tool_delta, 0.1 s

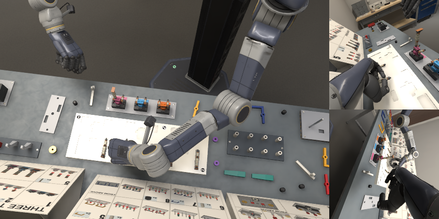R -305 889 477, -27 81 -51, 86 -3 -50, 19, tips 16 23 107, 17 71 108, 6 44 74, -10 40 66, -21 39 60. L -110 956 237, 4 95 30, 99 0 -12, 0, tips 18 -35 106, 19 -54 108, 6 -44 66, -10 -42 59, -22 -41 53. Base. Camera 1006, 2 93 36, 100 -2 0

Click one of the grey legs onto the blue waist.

R500500500500500500501t500500500i500500500m500500499r500501499l500500500 L503499494500498500501t500497499i500503498m500500500r500500500l500500500 B500500500
